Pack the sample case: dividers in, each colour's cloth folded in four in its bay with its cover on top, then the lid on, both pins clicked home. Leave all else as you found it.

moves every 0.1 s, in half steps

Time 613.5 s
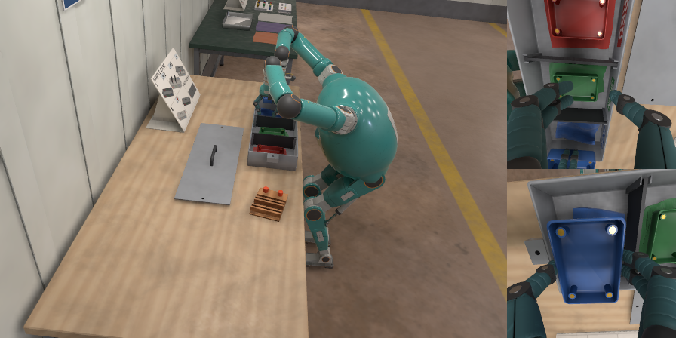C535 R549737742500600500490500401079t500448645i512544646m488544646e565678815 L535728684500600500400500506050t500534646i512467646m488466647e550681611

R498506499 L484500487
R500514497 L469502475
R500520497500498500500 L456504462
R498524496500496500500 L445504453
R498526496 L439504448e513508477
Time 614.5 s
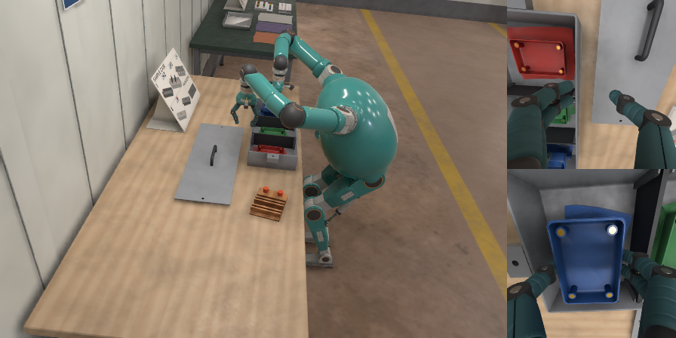C535 R549749741500600500492500400079t500448645i512544646m488544646e561682814 L508730661501600500400501506050t500534646i512467646m488466647e553687603

R500528500e494510498 L436506445
R503528500 L436510448
R500528500 L435514450
R500528500 L435524453
R500528500 L437530457
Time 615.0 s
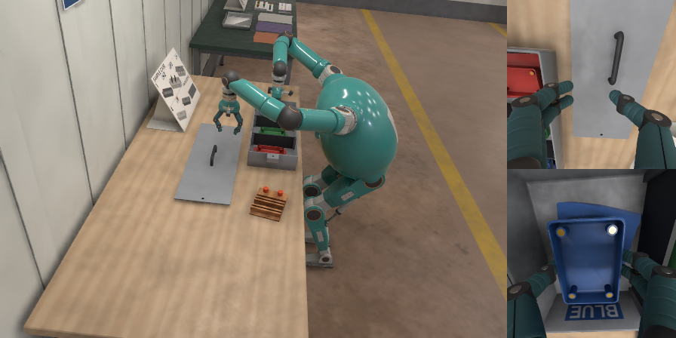C535 R549757741500600500492500400079t500448645i512544646m488544646e559686814 L490733647501600500400501506050t500534646i512467646m488466647e550691604

R500524500 L443530462
R500520500 L451524468
R500516500 L466516478
R500510500 L480510486
R500504500 L491506492
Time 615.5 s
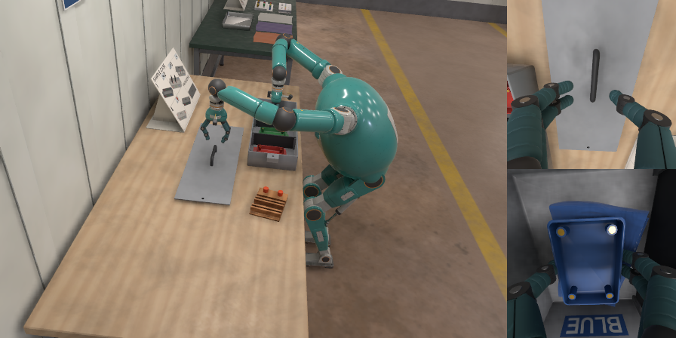C535 R549762741500600500492500400079t500448645i512544646m488544646e557688813 L479739639500600500400500506050t500534646i512467646m488466647e546694608

L497502497
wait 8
Rt500521499i500483499m500483499
Rt500514500i500490500m500490500
Rt500504501i500502501m500502501
Rt500497500i500509500m500509500
Rt500496500i500510500m500510500
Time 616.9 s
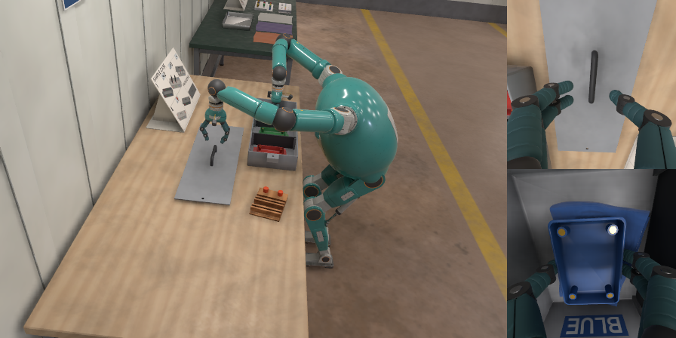C535 R549762741500600500492500400084t500447646i512548647m488548647e557689813 L478739639500600500400500506050t500534646i512467646m488466647e546694608

Rt500496500i500509500m500509500
Rt500498500m500504500
R500500500i500504500m500501500
Ri500503499m500499500
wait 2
Ri500501500
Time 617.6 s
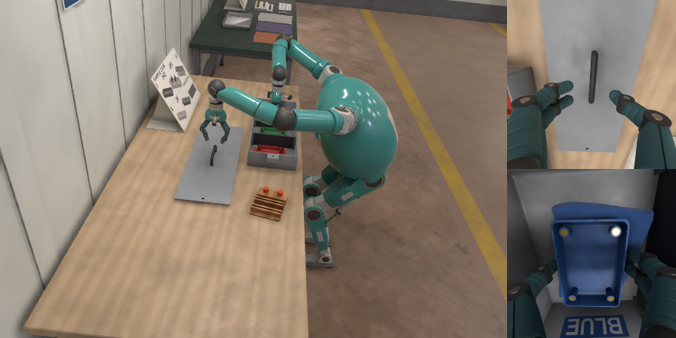C535 R549762741500600500492500400094t500444646i512556646m488555647e557689813 L478739639500600500400500506050t500534646i512467646m488466647e546694608

Ri500498500
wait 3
R500490500
R500478500
R500464500
R502454501e513476503
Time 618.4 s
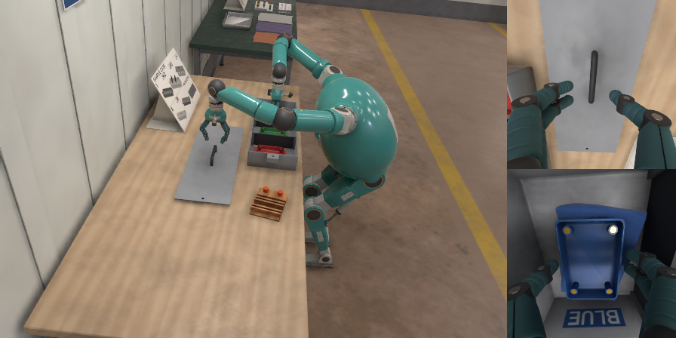C535 R549758741500600500492500400094t500444646i512555646m488555647e558687814 L478739639500600500400500506050t500534646i512467646m488466647e546695608

R500452503500502500500e516472503
R501452506500504500500
R501452508500508500500
R501452508500510500500
R501452511501514498500
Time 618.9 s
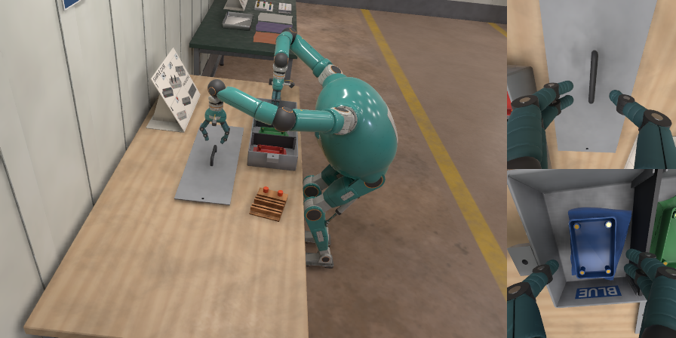C535 R549744742500600500487500401094t500444646i512555646m488555647e563680816 L478739639500600500400500506050t500534646i512467646m488466647e546694608

R501456514501514498500
R501464511500512500500
R501474508500508500500
R499486504500504500500
hold
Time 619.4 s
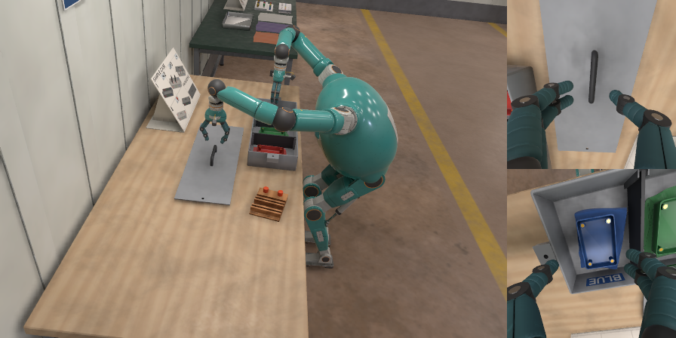C535 R549736745500600500478500403094t500444646i512555646m488555647e567678818 L478739639500600500400500506050t500534646i512467646m488466647e546694608

hold
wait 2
R502500504500504500500t500508500i500490501m500492500
R501500511500510500500t500511500i500487501m500488500
R501500521500520500500t500510500i500487500m500488500e520494516
R503500528500528500500t500507500i500490500m500489500
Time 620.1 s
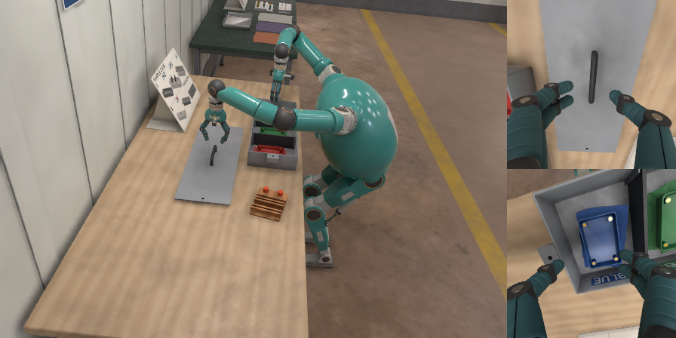C535 R549736747500600500469500405074t500454646i512544647m488545647e569677820 L478739639500600500400500506050t500534646i512467646m488466647e546694608

R505500532500532500500t500504500i500495500m500495500
R505500535500532500500t500504500i500497500m500496500
R505500535500530500500t500497500i500497500m500497500
R505500532500530500500t500509499i500489499m500489499
R505500532500530500500t500503500i500498500m500498500
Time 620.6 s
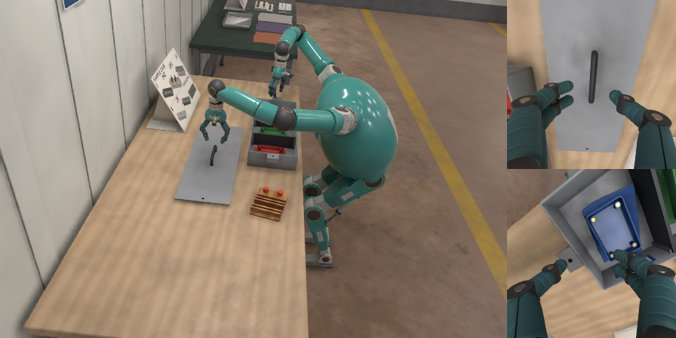C535 R550736757500600500443500418061t500458646i512536647m488536647e576679827 L478739639500600500400500506050t500534646i512467646m488466647e546694608

R503500534500532500500t500512499i500494499m500494499
R503500534500532500500t500499500i500505500m500505500
R505500532501530498500t500498500
R505500532501530498500
R502502532500532500500
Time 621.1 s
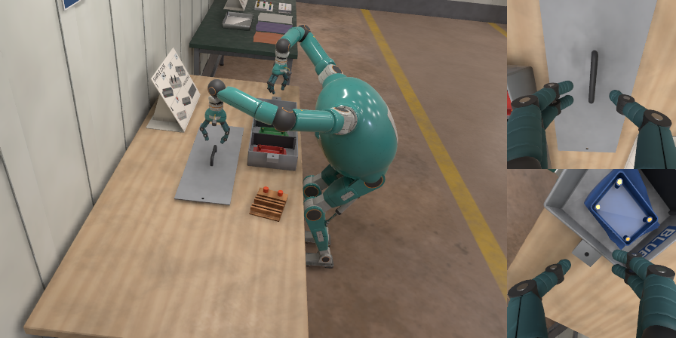C535 R552736766500600500421500438059t500462645i512537646m488537646e584681833 L478739639500600500400500506050t500534646i512467646m488466647e546694608

R503502534500532500500
R505500532500530500500
R505500532502530501500
R503502531502530501500
R503502531500530500500
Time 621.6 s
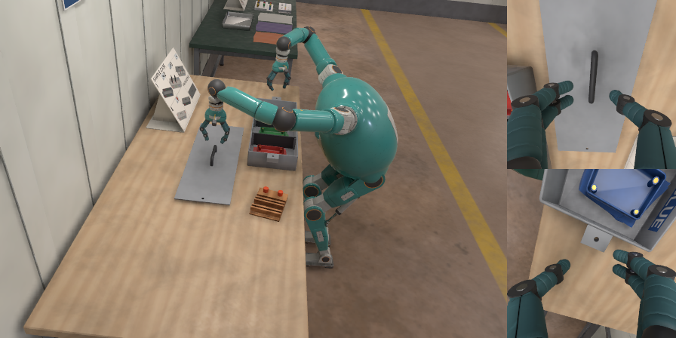C535 R553736775500600500407500464060t500461645i512538646m488538646e592684838 L478739639500600500400500506050t500534646i512467646m488466647e546694608

R503504531500532500500
R503508528500532500500
R502514523500530500500
R502518520500530500500
R500520518500530500500
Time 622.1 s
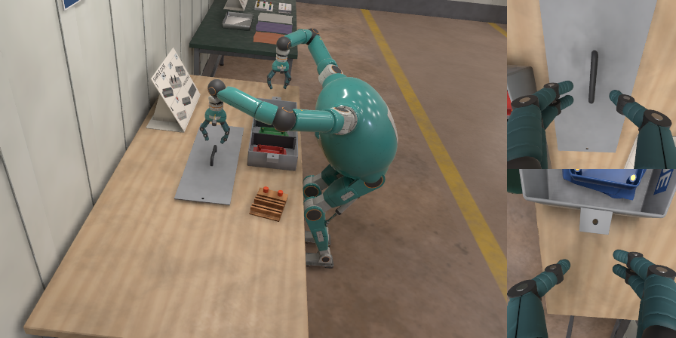C535 R553739782500600500400500494060t500461645i512538646m488538646e598687842 L478739639500600500400500506050t500534646i512467646m488466647e546694608

R501516514500522500500
R502510507500514500500
R500504503
hold
R500500500
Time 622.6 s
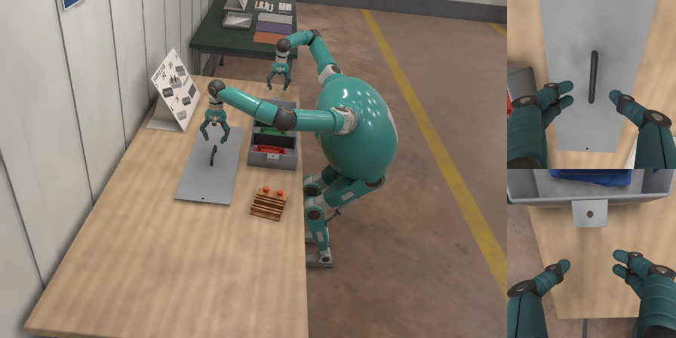C535 R554741784500600500400500506060t500461645i512538646m488538646e600689843 L478739639500600500400500506050t500534646i512467646m488466647e546694608

hold
Lt500496500i500504500m500505500
L500506500t500495500i500505500
L500514500t500499500i500501500m500501500
L499528502t500494499i500505500m500505499
L497538500t500499500i500502500m500502500
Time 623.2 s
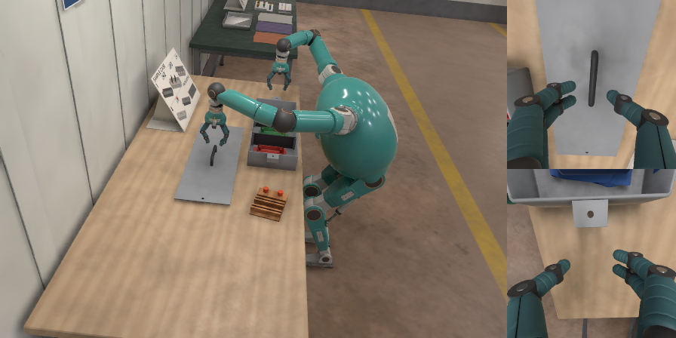C535 R554741784500600500400500505060t500461645i512538646m488538646e600689843 L478744639500600500400500506040t500529645i512471647m488471647e546696608

L497544500500502500500t500495499i500503499m500504499
L497544500t500501500i500499500m500499500
L499544502i500499500m500499500
L499542502e500508497
L500532500
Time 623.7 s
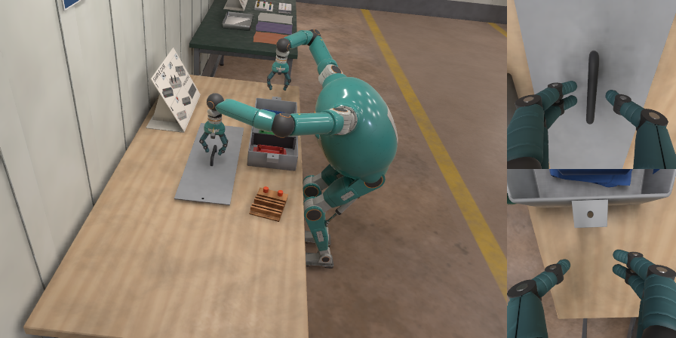C535 R554741784500600500400500505060t500461645i512538646m488538646e600689843 L478756639500600500400500507040t500529645i512472646m488472646e546700607

L500518500
L500508500500502500500
hold
hold
Lt500496500i500504500m500504500
Lm500505500
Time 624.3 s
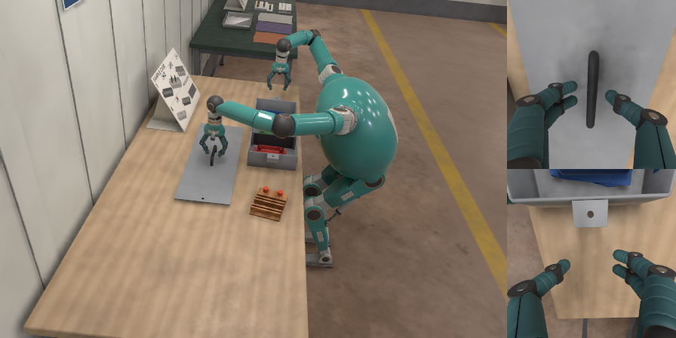C535 R554741784500600500400500505060t500461645i512538646m488538646e600688843 L478757639500600500400500508037t500527645i512473646m488474646e546701607

Lt500496500i500504500
Lt500496500i500504500m500505500
Lt500496500i500504500m500505500
Lt500496500i500504500m500505500
Lt500496500i500504500m500505500
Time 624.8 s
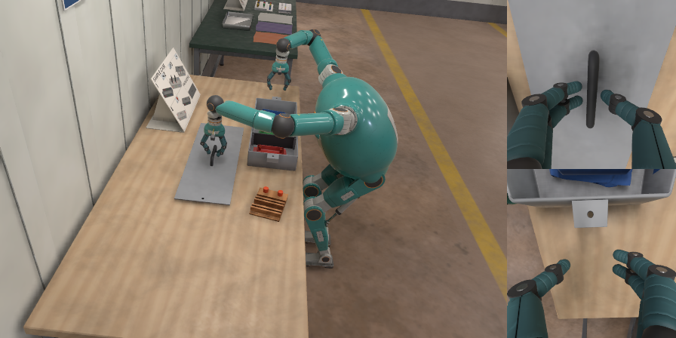C535 R554741784500600500400500505060t500461645i512538646m488538646e600688843 L478757639500600500400500508024t500521645i512479646m488481646e546701607

Lt500496500i500504500m500505500
Lt500496500i500504500m500505500
Lt500496500i500504500m500505500
Lt500496500i500504500m500505500
Lt500496500i500504500m500505500
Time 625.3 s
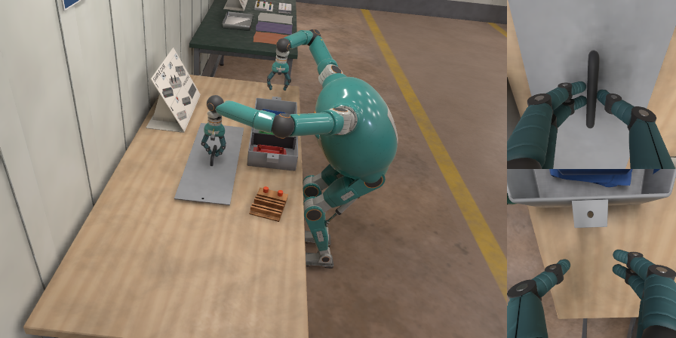C535 R554741784500600500400500505060t500461645i512538646m488538646e600688843 L478757639500600500400500508012t500516645i512485646m488487647e546701607

Lt500501500i500504500m500501500
Li500504500m500500499
Li500502500
Lt500489496i500507497m500510497
Lt500478490i500515493m500518493
Lt500472485i500521489m500524489
hold
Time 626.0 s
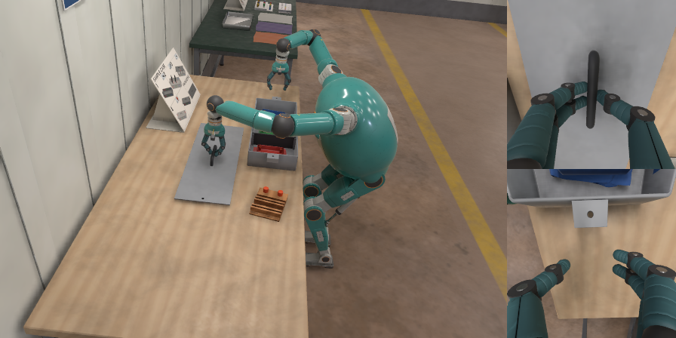C535 R554741784500600500400500505060t500461645i512538646m488538646e600688843 L478757639500600500400500508007t500513644i512488646m488489646e546701607

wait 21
L500492500i500520491m500523488
L500488500
L499476502
L500466500
L500460500
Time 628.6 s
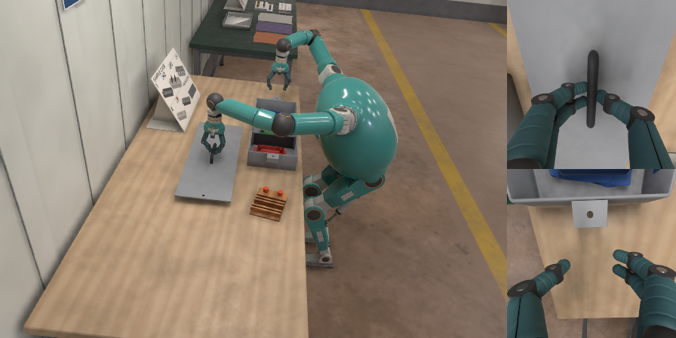C535 R553741784500600500400500505060t500461645i512538646m488538646e600688843 L477753639500600500400500508007t500513644i512488646m488489646e546699607

L500462500
L502464501
L502466501
L500466500
L500464500
